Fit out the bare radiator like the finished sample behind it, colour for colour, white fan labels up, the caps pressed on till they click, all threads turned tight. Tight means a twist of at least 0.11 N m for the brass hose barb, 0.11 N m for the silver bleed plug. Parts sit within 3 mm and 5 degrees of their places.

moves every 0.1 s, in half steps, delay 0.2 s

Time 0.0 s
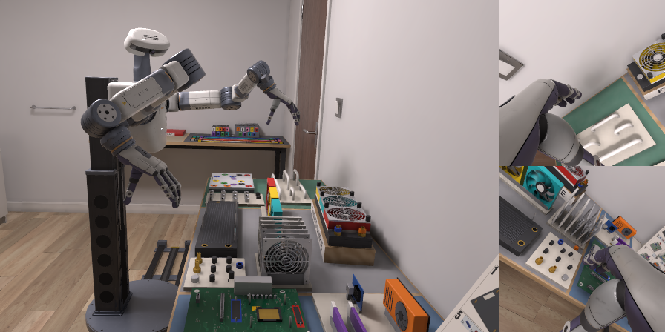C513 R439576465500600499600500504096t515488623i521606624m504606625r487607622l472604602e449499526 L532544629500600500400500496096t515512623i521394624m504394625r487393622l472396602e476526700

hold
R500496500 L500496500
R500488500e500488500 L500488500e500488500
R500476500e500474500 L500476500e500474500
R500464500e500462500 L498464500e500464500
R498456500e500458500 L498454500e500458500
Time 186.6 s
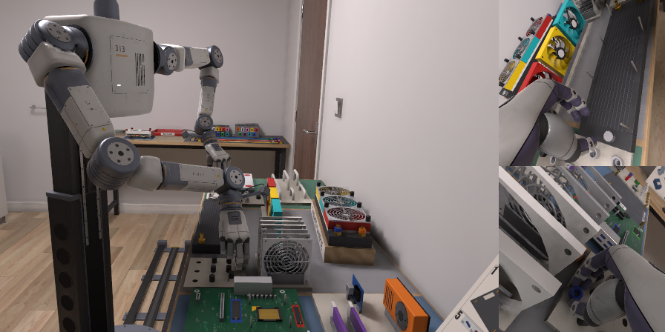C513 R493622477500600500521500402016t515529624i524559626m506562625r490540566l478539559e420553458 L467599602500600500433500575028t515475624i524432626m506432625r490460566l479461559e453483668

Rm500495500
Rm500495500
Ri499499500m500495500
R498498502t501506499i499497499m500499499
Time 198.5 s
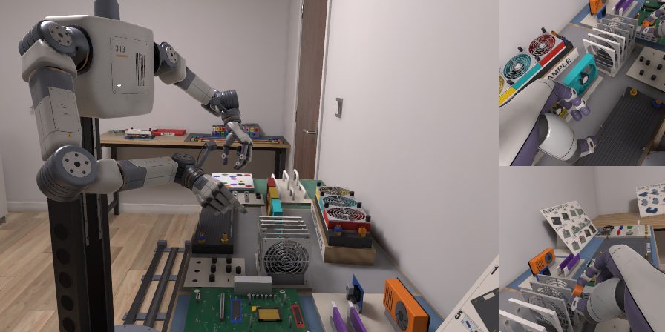C513 R492581478583554488507468406004t515534624i515562625m506545563r490542557l478541551e398558444 L486568544468592479414480547030t515476624i524431626m506431625r490460566l479461559e466534644

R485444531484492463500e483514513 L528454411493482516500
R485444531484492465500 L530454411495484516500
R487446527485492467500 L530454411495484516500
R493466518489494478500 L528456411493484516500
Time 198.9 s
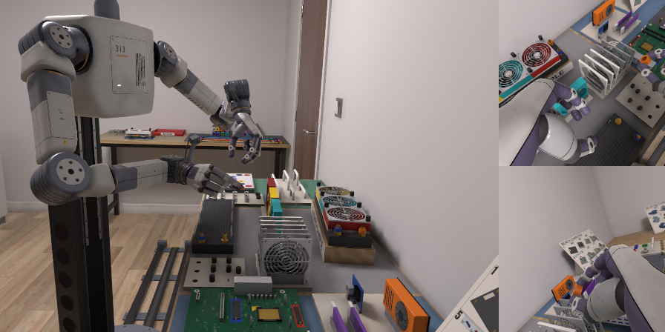C513 R490568484595529488502456410004t515534624i515562625m506545563r490542556l478542551e395560447 L492558524460587470412472537030t515476624i524431626m506431625r490460566l479461559e477541622

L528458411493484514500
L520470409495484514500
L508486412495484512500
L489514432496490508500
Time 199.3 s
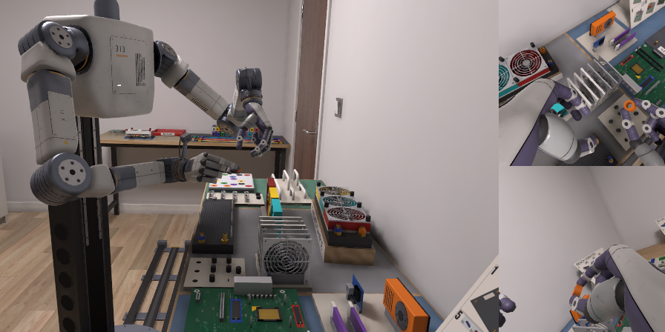C513 R488561487598516490499451413004t515534624i515562625m506545563r490542556l478542551e395560447 L498549505454580461412463528030t515476624i524431626m506431625r490460566l479461559e484541600

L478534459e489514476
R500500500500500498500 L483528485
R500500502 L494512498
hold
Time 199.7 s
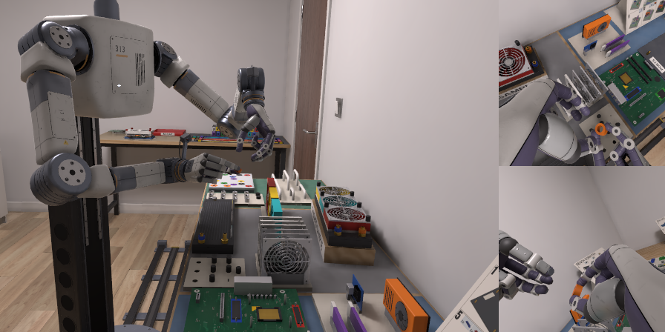C513 R488561487598516490499451413004t515534624i515562625m506545563r490542556l478542551e395560447 L495552492452577458412458524030t515476624i524431626m506431625r490460566l479461559e483543592

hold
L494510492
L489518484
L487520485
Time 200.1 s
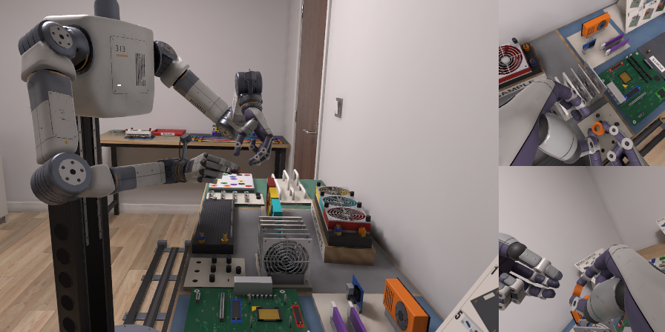C513 R488561487598515490499451413004t515534624i515562625m506545563r490542556l478542551e395560447 L495553492452577457412459524030t515476624i524431626m506431625r490460566l479461559e482543592

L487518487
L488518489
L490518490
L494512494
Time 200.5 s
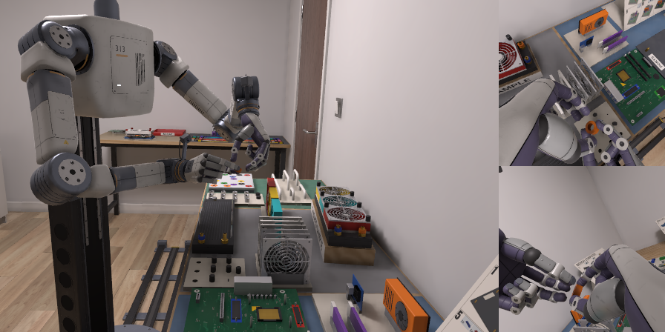C513 R488561487598515490499451413004t515534624i515562625m506545563r490542556l478542551e395560447 L492557488452577457412458524030t515476624i524431626m506431625r490460566l479461559e481545590

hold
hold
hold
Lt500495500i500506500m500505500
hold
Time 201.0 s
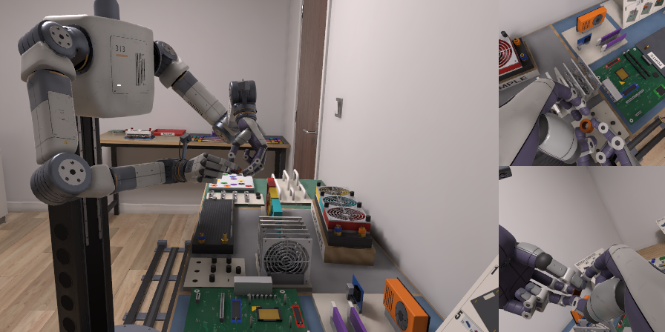C513 R488561487598515490499451413004t515534624i515562625m506545563r490542556l478542551e395560447 L491559487452577457412458524030t515476624i524431626m506431625r490460566l479461559e480546590

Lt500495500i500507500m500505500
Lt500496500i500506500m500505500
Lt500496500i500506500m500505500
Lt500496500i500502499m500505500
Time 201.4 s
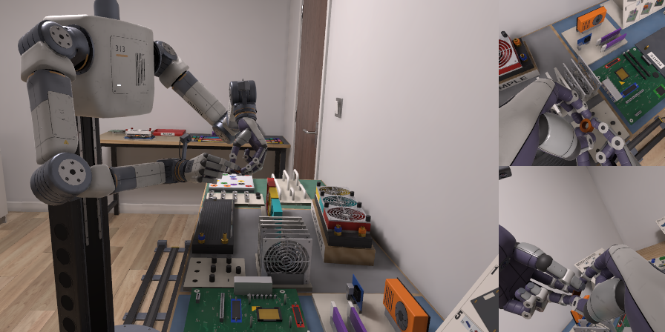C513 R488561487598515490499451413004t515534624i515562625m506545563r490542556l478542551e395560447 L491559487452577457412459524017t515470624i524439626m506437626r490460566l479461559e480546590

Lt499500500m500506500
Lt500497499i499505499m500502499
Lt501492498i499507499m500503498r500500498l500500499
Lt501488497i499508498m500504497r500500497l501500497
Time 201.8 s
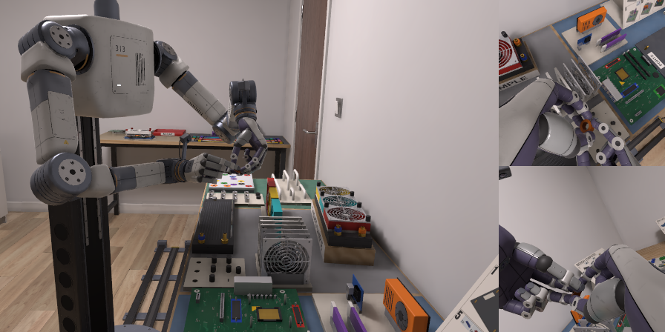C513 R488561487598515490499451413004t515534624i515562625m506545563r490542556l478542551e395560447 L491559487452577457412459524014t515469625i524440626m506441626r490460566l479461559e480546590

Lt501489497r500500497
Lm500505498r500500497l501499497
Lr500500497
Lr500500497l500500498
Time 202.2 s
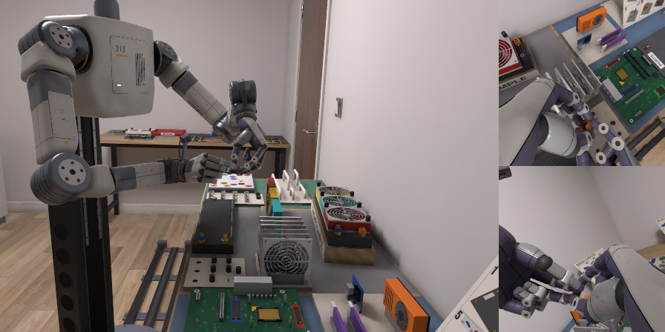C513 R488561487598515490499451413004t515534624i515562625m506545563r490542556l478542551e395560447 L491559487452577457412459524011t515467624i524442626m506441625r490460563l479461556e480546590

Lr500500497l500500498
Rt500507498i501494498
Rt501500500i500499500 Lr500499497l500499498
Rt500498500i500502500
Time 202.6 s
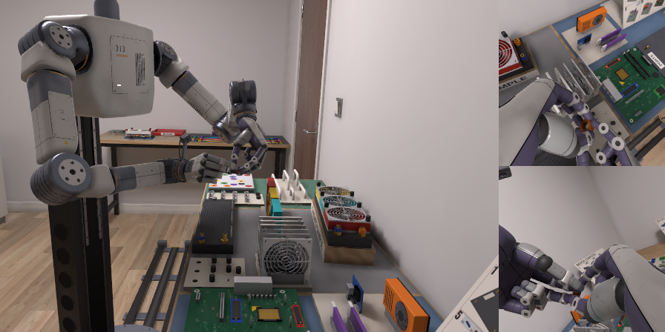C513 R488561487598515490499451413005t515534624i515562625m506545563r490542556l478542551e395560447 L491559487452577457412459524011t515467624i524442626m507441625r490460559l479460554e480546590

Rt500496500i500504500
Rt500491500i500507500m500500502r500499502l500499501 Lr499499499l500499499
Ri500507500m500499505r501497503l501498505
Ri500503500m500500506r500499506l500499504
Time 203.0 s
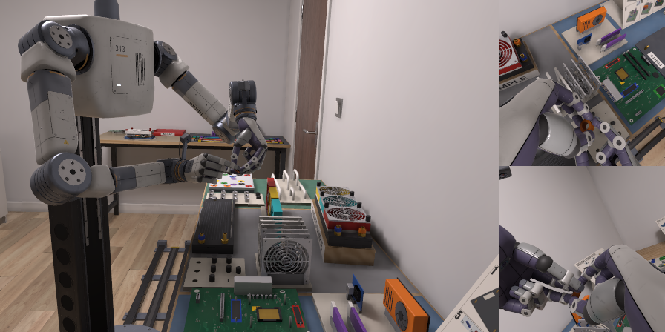C513 R488561487598515490499451413012t515529624i515567625m506545564r490542556l478542551e395560447 L491559487452577457412459524011t515468624i524442626m507441625r490459557l479459552e480546590

Rm500500506r500499504l501498504 Lr500499499
R484498501m500500506r500500503l501499504
R454492504m500499504r500500502l501499504e460510498
R430488497502502506500m500500502r500500502l500500502e436510491
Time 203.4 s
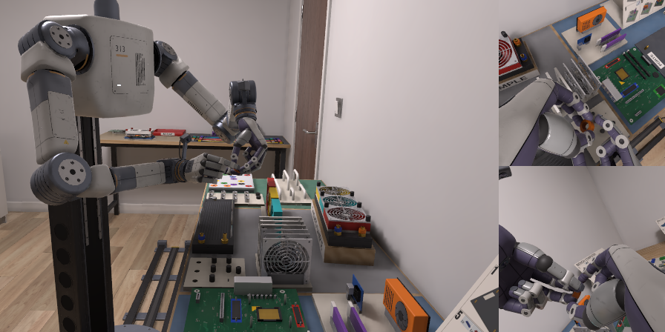C513 R487561487598515490499451413019t515523624i515570625m506544572r490540562l479539557e395560447 L491559487452577457412458524011t515468624i524442626m507441625r490458556l478458551e480546590

R419488479505504516500m500500501r500500502l500500502e425502477
R428488457509506524500r500500502e419496473 L500498506500502498500
R451492440511508530500r500500502e431488471 L509496518504504494500
R467494431511510534500e452476464 L507510526507508488500
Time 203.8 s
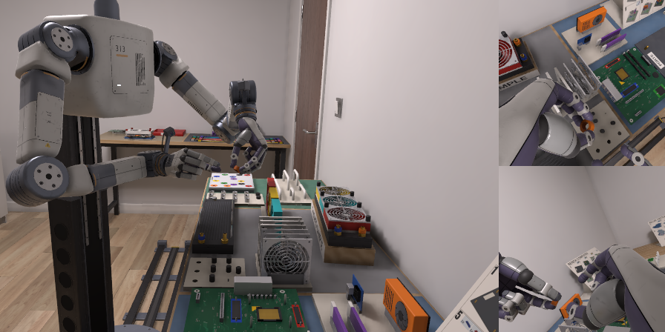C513 R472559483596526489502454411018t515523624i515570625m507543574r490540565l478539560e379561443 L491559488452577457412459525011t515468624i524442626m507441625r490458556l478458551e480546590

R473494429512510536500e468470457 L495542526513512479500
R473496431511510534500e474468457 L481568525517514473500
R473496433509510532500e478468459 L477574523517516471500
R480496449507508526500 L475574521517516471500
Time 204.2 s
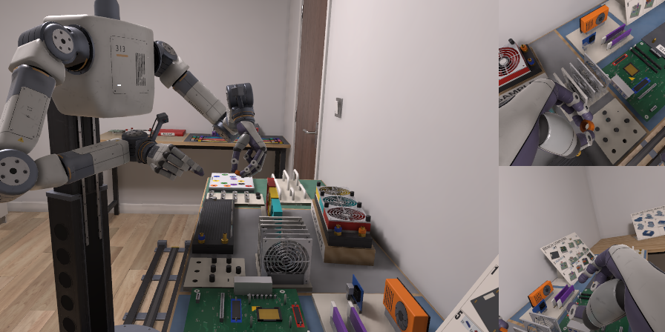C513 R465559468585551486507463407018t515523624i515570625m507543574r490540566l478539560e371555434 L491567494461586468409469528011t515468624i524442626m507441625r490458556l478458551e480546595

R491498476 L477576523519516471500
L477574525517516471500
R502500500500500500500 L477578525517514471500e487512515
L477576525517514471500
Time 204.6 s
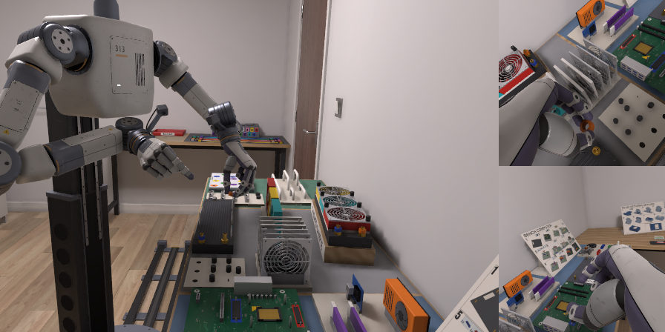C513 R462559461578560485508467406018t515523624i515570625m507543574r490540566l478539560e369551430 L486584499478596484408485537011t515468624i524442626m507441625r490458556l478458551e476549599

L477580523519516471500
L479578519515514475500
L487568513509508486500
R500500502 L492550508506504492500t502489497r500499500l500500499
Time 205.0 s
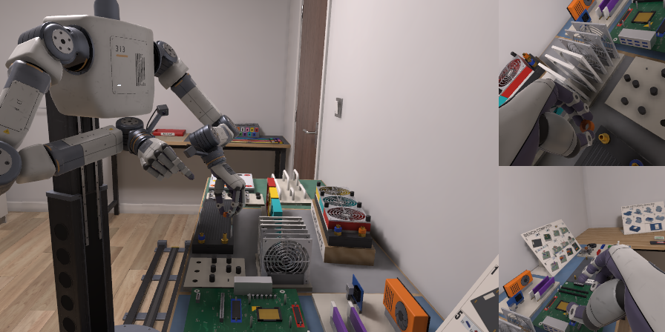C513 R462559461578560485508467406018t515523624i515570625m507543574r490540566l478539560e369551430 L482600505497600498411498545011t515468624i524442626m507441625r490458556l478458551e473553600

L498524502
hold
hold
L500498500
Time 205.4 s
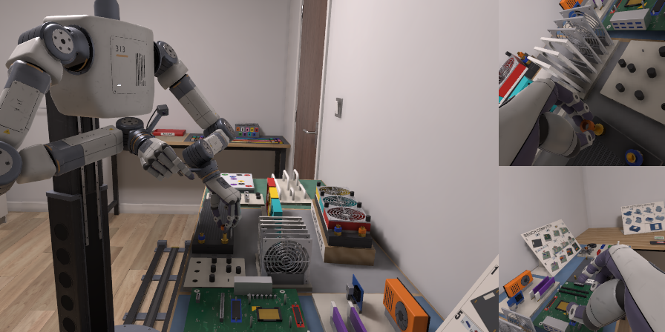C513 R462559461578560485508467406018t515523624i515570625m507543574r490540566l478539560e369551430 L481607506500600500412500547011t516468624i524442626m507441625r490457556l478458551e470554600

hold
hold
L500500502
hold
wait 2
